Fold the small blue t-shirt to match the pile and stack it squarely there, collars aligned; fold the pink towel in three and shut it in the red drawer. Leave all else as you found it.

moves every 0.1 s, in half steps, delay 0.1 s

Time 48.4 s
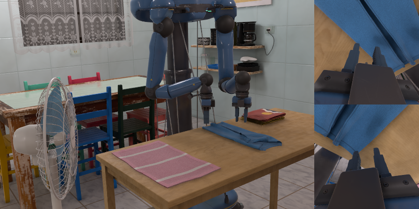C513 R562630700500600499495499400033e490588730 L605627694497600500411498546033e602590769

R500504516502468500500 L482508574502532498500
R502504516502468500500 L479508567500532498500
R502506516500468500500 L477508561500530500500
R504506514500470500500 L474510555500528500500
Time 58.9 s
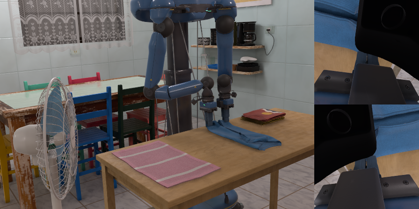C513 R567633703505600492550491414008e488588728 L592633718505600492450509586007e607587799

R508460485487500491500 L506460485487500493500
R512458481487500491500 L510458481485500492500
R513456476485500492500 L513456476485500490500
R515456472483500492500 L515456472485500490500
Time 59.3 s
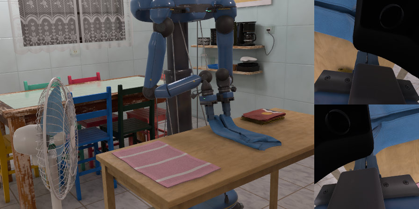C513 R569622698512597480549477416008e488588727 L595622713512597480451523584007e608587799

R519456468483500492500 L518456466483500492500
R522456463485500490500 L522456461483500492500
R523456455485500490500 L525458457485500490500
R527460451485500492500 L527460451485500490500
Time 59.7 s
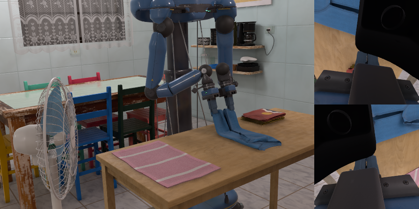C513 R573614691518594470547466419008e491588727 L599614706517594470453535581006e607588795

R530462446485500492500 L530462446487500491500
R532466442487500493500 L532466442487500493500
R535470438489500495500 L535470438489500493500
R537476434489500495500 L537474436491500495500
